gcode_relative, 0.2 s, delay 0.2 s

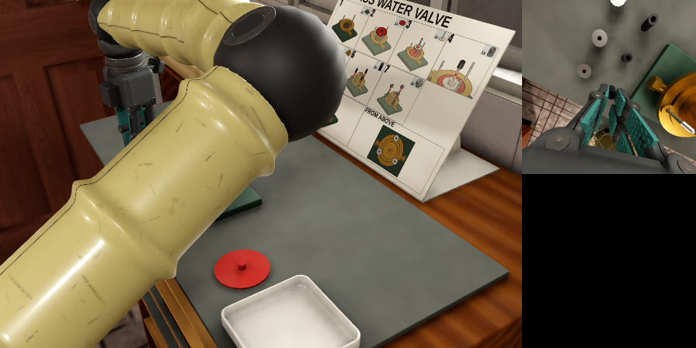R 675 138 952, 0 0 -100, -11 -99 0, 13. Camera 197 -589 1405, 63 57 -53, 65 -76 -5

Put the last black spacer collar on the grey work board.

G91 G1 X0.2 Y0.3 Z-3.6 A0.0 B0.0 C0.0 S0.3
